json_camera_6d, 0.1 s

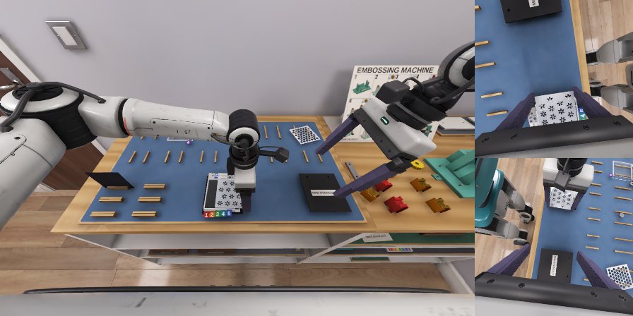R 235 29 400, -35 60 72, 0 -77 64, 120. L 30 110 508, 7 64 76, -3 77 -64, 99. Base. Head 0 50. Camera 1352, 0 -64 -77
{"right": {"position": [0.235, 0.029, 0.400], "rotation": [-0.939, -0.221, -0.265, 0.000, -0.768, 0.641], "gripper": 0.120}, "left": {"position": [0.030, 0.110, 0.508], "rotation": [0.997, -0.024, -0.075, -0.030, 0.768, -0.640], "gripper": 0.099}, "base": [0.000, 0.000, 0.000], "head": [-0.001, 0.874]}

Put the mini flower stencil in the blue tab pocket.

{"right": {"position": [0.235, 0.029, 0.400], "rotation": [-0.939, -0.221, -0.265, 0.000, -0.768, 0.641], "gripper": 0.120}, "left": {"position": [0.030, 0.109, 0.508], "rotation": [0.997, -0.023, -0.075, -0.030, 0.768, -0.639], "gripper": 0.112}, "base": [0.000, 0.000, 0.000], "head": [0.002, 0.873]}
